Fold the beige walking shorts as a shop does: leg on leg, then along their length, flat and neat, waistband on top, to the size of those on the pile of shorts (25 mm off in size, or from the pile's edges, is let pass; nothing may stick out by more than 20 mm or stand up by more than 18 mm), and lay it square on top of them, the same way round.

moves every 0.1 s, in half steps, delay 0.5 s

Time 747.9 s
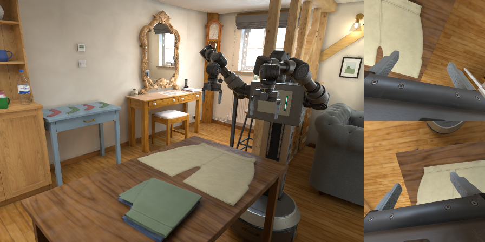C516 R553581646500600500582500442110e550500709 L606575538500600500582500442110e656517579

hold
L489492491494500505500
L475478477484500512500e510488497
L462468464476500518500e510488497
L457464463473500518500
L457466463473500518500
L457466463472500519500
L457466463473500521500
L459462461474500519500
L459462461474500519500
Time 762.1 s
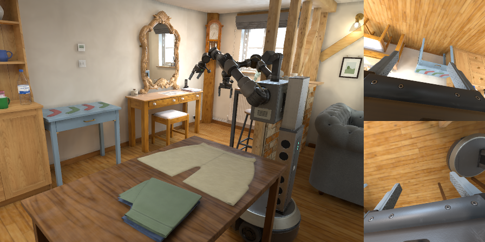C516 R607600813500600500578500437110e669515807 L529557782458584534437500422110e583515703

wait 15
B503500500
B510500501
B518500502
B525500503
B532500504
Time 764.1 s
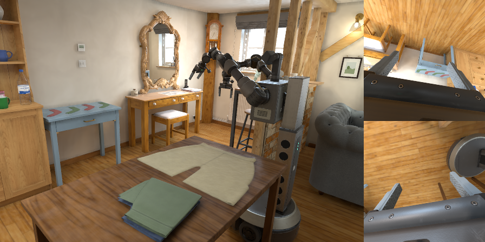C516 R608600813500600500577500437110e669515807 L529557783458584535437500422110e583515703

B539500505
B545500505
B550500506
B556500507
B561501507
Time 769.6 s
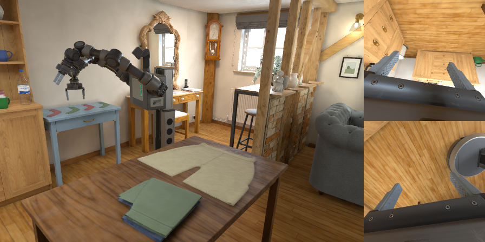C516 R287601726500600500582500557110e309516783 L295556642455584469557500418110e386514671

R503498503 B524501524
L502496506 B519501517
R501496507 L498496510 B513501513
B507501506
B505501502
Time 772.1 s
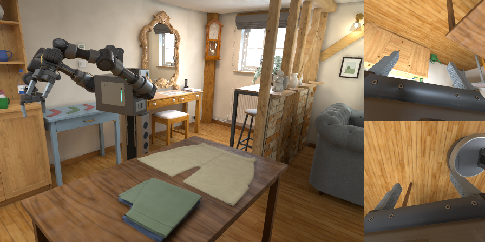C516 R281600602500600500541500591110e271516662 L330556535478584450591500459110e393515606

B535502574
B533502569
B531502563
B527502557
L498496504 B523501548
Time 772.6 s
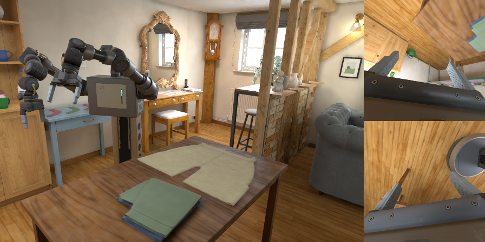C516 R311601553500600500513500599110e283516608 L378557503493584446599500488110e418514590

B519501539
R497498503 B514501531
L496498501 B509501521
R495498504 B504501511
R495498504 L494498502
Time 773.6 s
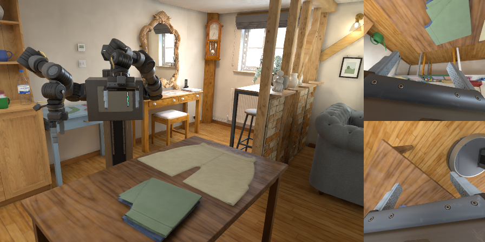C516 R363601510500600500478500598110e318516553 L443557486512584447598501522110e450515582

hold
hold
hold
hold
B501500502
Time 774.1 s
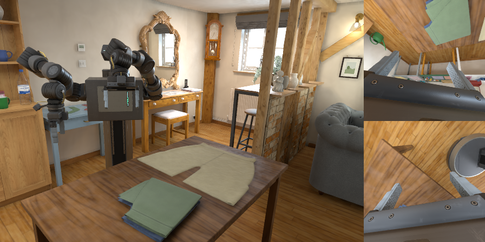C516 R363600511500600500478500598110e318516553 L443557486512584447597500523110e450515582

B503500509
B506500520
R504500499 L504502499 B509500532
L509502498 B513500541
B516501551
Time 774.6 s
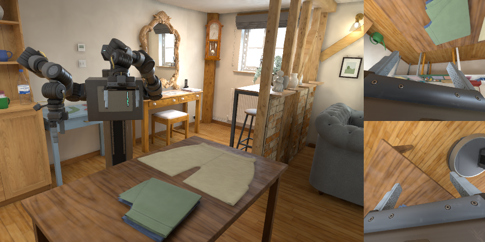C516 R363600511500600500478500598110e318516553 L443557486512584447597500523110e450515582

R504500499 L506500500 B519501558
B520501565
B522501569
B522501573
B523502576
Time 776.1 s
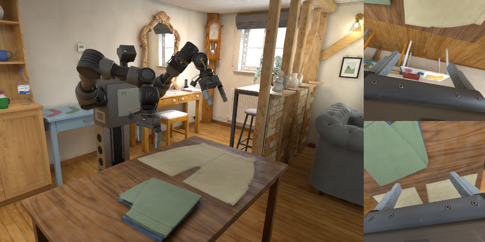C516 R471601501500600500425500566110e410516509 L550556529541584464566500575110e500514610

L496498495 B519501502
L506504498 B533500499
B545500494
B553500494
B559499494
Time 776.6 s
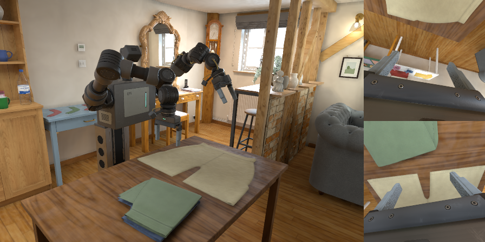C516 R488600506500600500419500558110e426516508 L564557541544584468558501582110e506514617

B560499493
B557499495
B551499497
B543499497
B531499497
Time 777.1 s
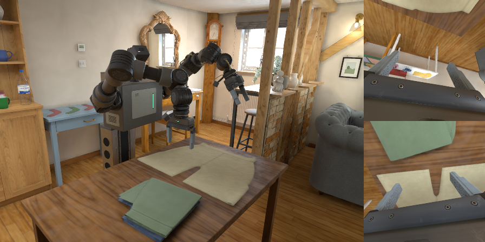C516 R506601497500600500418500557110e444516497 L581557533545584469556500583110e521515608

B517499498
hold
hold
hold
hold
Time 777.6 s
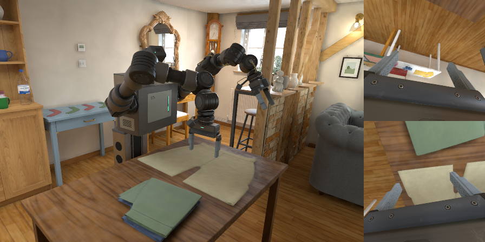C516 R529601479500600500418500557110e467516480 L605557515544584469557500582110e545515590

hold
hold
hold
hold
R504504499500500500496 L499510511503508500496 B500500500
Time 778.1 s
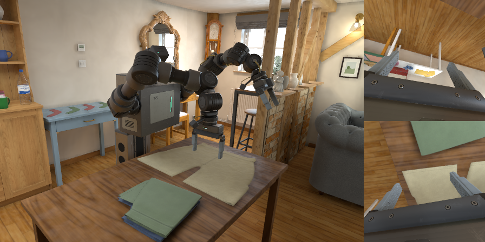C516 R530600477500600500419500558110e469516478 L606556512545584468558500582110e548515587

R511510498500502500491 L503522519507516502491
R514514498 L505530527508522501500
R516514500500502500488 L502532530510524502496
R516516497 L499534533510526502500
R516518497500502500496 L499536533510528502496
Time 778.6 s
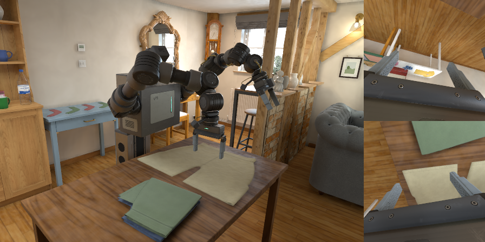C516 R531600477500600500418500558110e470516478 L607556512545584469557500582110e549515587

R517520496 L502542536511530504500
R519520497501502502495 L501546538513530502496
R520522496 L501548541513532502500
R520524496500502500496 L501550541513532502495
R520526496 L502552543514534504500e528508539
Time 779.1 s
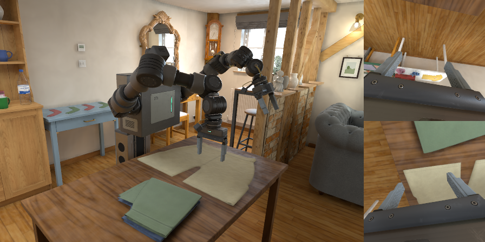C516 R535604476500600500419500559097e473518478 L608564518538587467572495570097e558513598

R520526496500502500496e523532499 L501556544514536504496
R522528495500504500500e524536498 L501558547514536504500
R522530495500504500495 L501564547515536503496
R522530495 L502564546515536503500
R523530496500502500496 L502566548515536503496
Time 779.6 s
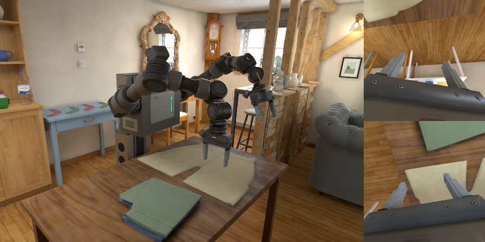C516 R540609475499600501420499560084e479523479 L608576528527591468588490547084e568514610

R523532496 L502568548515538503500
R523532496501502502496 L502568548513538502495
R522532495501502502500 L502568546513536502500
R522534495500504500496 L502568548515536503496e526540512
R520532496 L502568546515534503500e525546508
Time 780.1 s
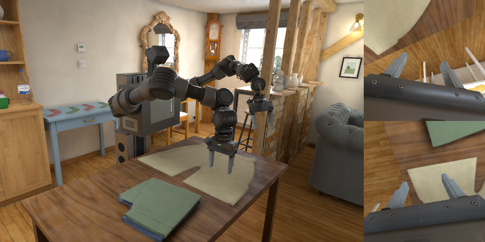C516 R545617474499600501422499562075e485530480 L608591540515595473598489515076e575518617

R520532496500502500495e523538509 L504566544513532502496e525546508
R520532496 L502566543513532502500e520540504
R519532497500502500496 L504564541513532502496e517538501
R516530497500502500500 L503562540513530502500e514538498
R517528496500502500496 L503558537511528501495e515542503
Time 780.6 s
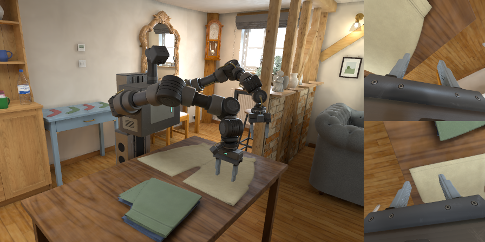C516 R551625472498600502423498564063e493538483 L609609552505598482598491480063e581526621

R516526497500502500500 L502556536511526501500
R514526498500502500496 L502554533510524502496
R513524497 L502550530508522501500e509532498
R511520498 L502544524508520501500e508534501
R507512499 L500526516
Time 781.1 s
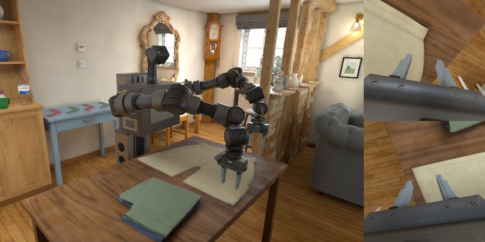C516 R556634471498600502424497565054e498547486 L610626563499600493588497452055e587536623

L500510506501504502500
R500500500500502500500
L500498500
hold
hold
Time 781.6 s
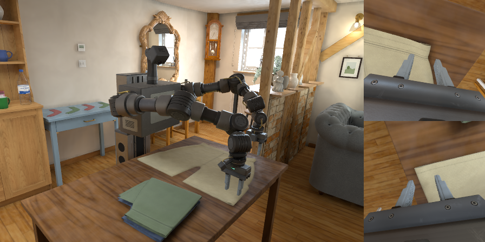C516 R560640471498600502425497566046e503554490 L610640571498600502576503435046e589546623

R499508498 L500508500
R499516498 L500516500
R499524496 L500524500
R502528496 L500526500
R500530497 L501530502500500497500
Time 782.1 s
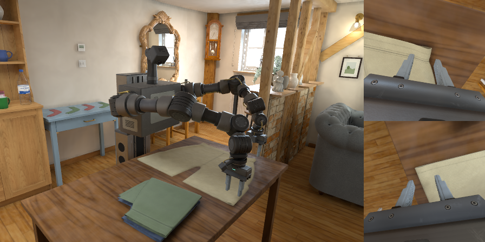C516 R560641471498600502425497567046e504555491 L611641572497600502575504433046e589547623

R500530497 L501530502
R500526497 L500526500
R500520497 L500520500
R499512498 L500510500
hold
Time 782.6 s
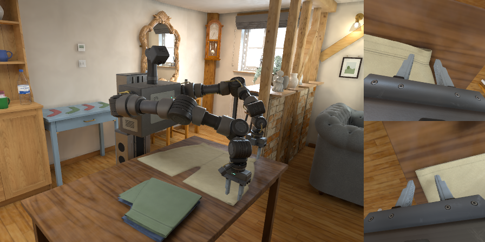C516 R560646470498600502425497567046e504558491 L611646572497600502575504434046e590549622

hold
R500498500
hold
R500500500 L500502500
R500504500 L500504500
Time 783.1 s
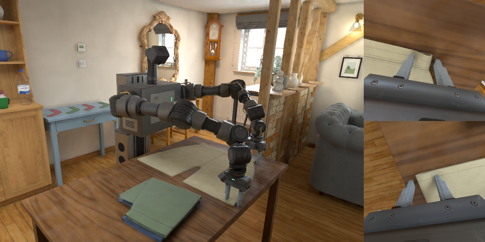C516 R560651469498600502425497567046e505563492 L611651572498600502575503434046e590553621

R500506500 L500506500
R498506501 L500506500
R498506501 L500506500
R498508501 L500506500
R500508500 L500506500
R500508500 L500506500
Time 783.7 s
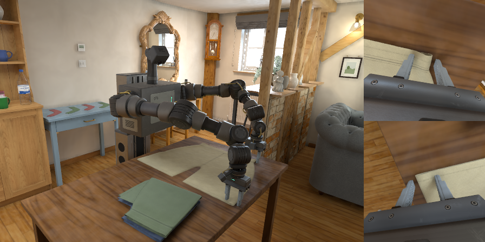C516 R560651469498600502425497567046e505563492 L611651572498600502575503434046e590554621

hold
hold
R500508500501500502496 L498506501500500500496
R498508501
hold
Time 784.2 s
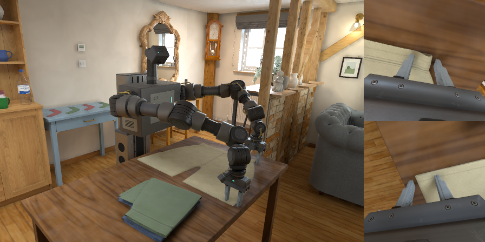C516 R560652469498600502426497567046e505564492 L611652572498600502575503434046e590554621

hold
R500508500499500498496 L500508500500500500496
R498506501 L498508501
R498508501500500500495 L498506501500500500495
R498508501 L497506503
R498508501500500500496 L498508501500500500496
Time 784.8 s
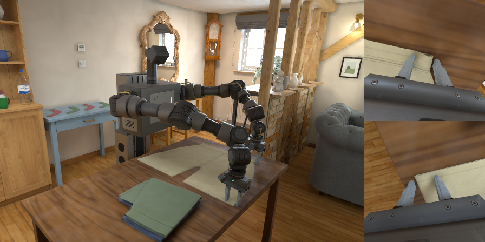C516 R560652470497600503426496567042e506564492 L611652572498600502575503434042e591554621

R497506503 L497508503
R498508501500500500494 L497508503500500500495
R497508503 L497506503
R497508503500500500495 L497506503499500498496
R497508503 L497508503
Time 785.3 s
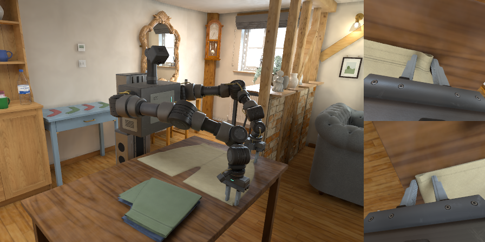C516 R559652470497600502426496567034e505563491 L610652572498600502575503434034e591554622

R497506503500500500493 L497508503500500500495
R495506504
R497508503500500500495 L498506504500500500496
R497508503 L497506505
R497508503501498502494 L497508503500500500496
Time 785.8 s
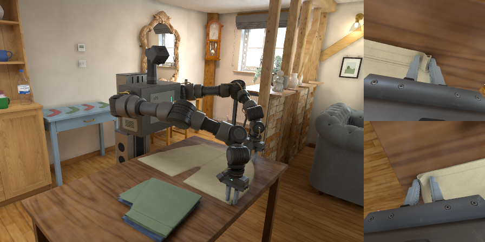C516 R559652471497600502426496567023e504562490 L609652573498600502575503433022e591554623

R495506504 L497508503
R494508502500500500494 L497508503500500500495
R496508501500500500494 L495506504500500500495
R496508501 L497508505
hold
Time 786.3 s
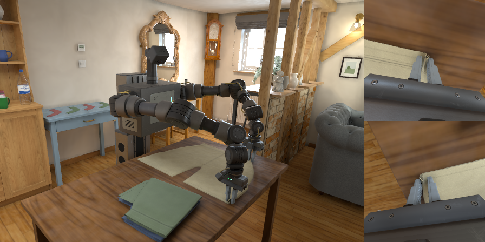C516 R558652471498600502426497567015e503561488 L608652574498600502575503433013e591554624

L500506503
hold
hold
hold
R498496501500502500500 L500502503
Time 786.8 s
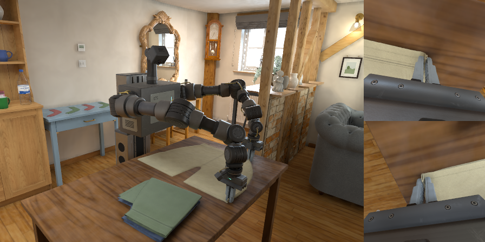C516 R557652472497600502425497566007e502561488 L608652574498600502575503433006e592554625

R495484504499502498500 L498496504
R494472505497500497500 L497490505500500500490
R494464505496500495500 L497482505499500498500
R491454508495500494500 L494478505497500497500
R488448510495500494500 L494476508496500495500
R488442513495500494500 L492474509496500495500
R485440516495500494500 L491470511496500495500
R480436520493500492500 L489470512496500495500
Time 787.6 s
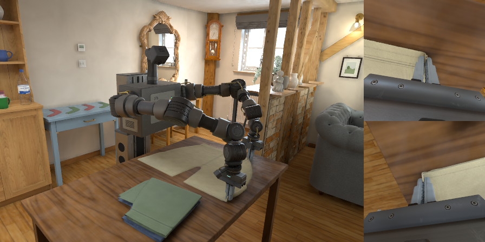C516 R557650473498600502426497567003e500557485 L607651575498600502575503433006e592553626

R475436524493500492500 L488470513496500495500
R471436528493500492500e459444485 L486470515495500494500
R468436530492500491500 L486470515495500494500
R469432532492500491500 L486466515495500494500
R468432533492500491500 L486466515495500494500
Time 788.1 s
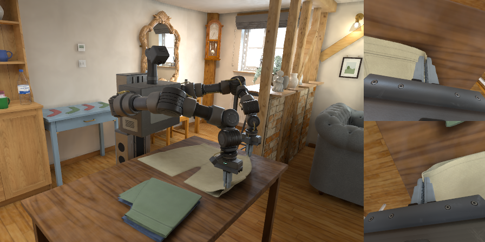C516 R554636476504600497426505567003e492546479 L606645577501600499575498433005e592548632

R465436533492500494500 L486468515495500494500
R463438534491500492500e465442509 L487470516495500494500
R463442537492500491500e463434516 L486470517495500494500
R460446540493500492500e463440516 L483470517495500494500
R457452542493500492500 L483472517495500494500
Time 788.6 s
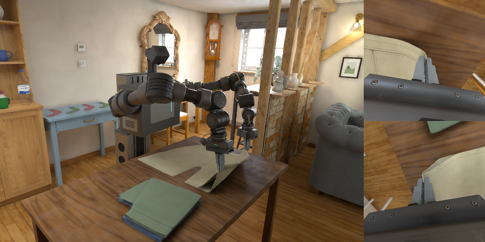C516 R547619483513599490427516566003e481533475 L602637580506600494574491434005e592543640

R457456539493500492500 L485476516496500495500e492478525
R460462537493500492500e471448525 L485478516496500495500
R462468538493500495500e472444532 L485480516496500495500
R462472538493500495500e478454530 L485482516496500495500
R465476536495500494500 L485486516496500495500
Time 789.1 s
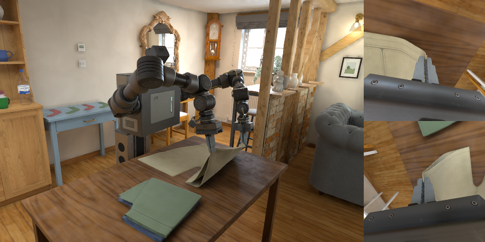C516 R537603492520596482428527564003e472518477 L598629584512599489574484434005e592538648

R469482529496500495500 L488488510
R473486523497500497500 L489490509499500496500
R477488520497500497500 L491492508
R483492517497500497500 L492494509499500498500
R489494512 L495496507
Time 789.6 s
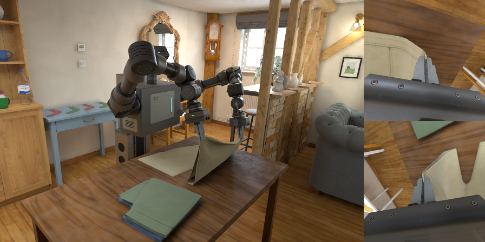C516 R527593502526593476430535562003e464506483 L594623588516598486573478435005e590534655

R495498504 L500498503499500498500
hold
hold
hold
hold
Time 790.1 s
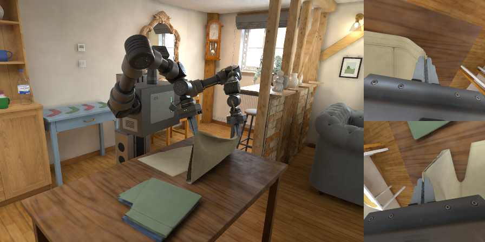C516 R521590508530592474432540562003e461501486 L592621591519597484572475436005e589532658

hold
hold
hold
hold
hold
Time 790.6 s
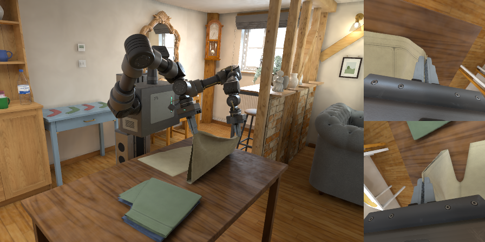C516 R520590509530592474432540561003e461501486 L591620591519597483572475436005e589532659

hold
hold
hold
hold
hold
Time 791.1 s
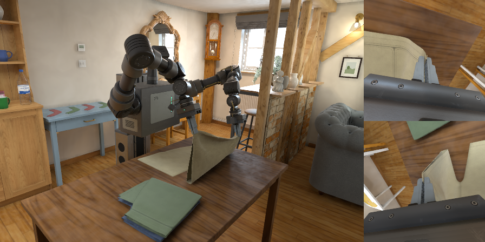C516 R520590509530592474432540561003e461501486 L591621591519597483572475436005e589532659

hold
hold
B499500500
B491500500
B477500500
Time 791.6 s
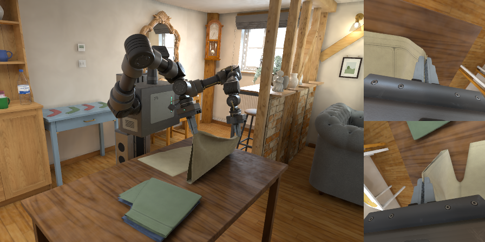C516 R520590509530592474432540561003e461501486 L591621591519597483572475436005e589532659

B461500499
B451500499
B447500499
B449500500
B458500500
B470500500
B486500500
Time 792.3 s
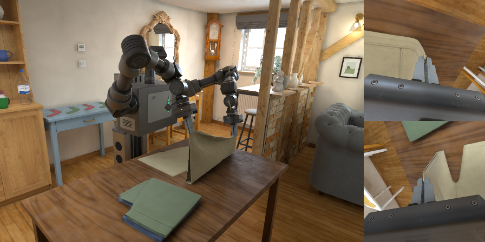C516 R513590513530592474432540562003e453501491 L585621596518597484572476435005e582532664

hold
hold
hold
hold
hold
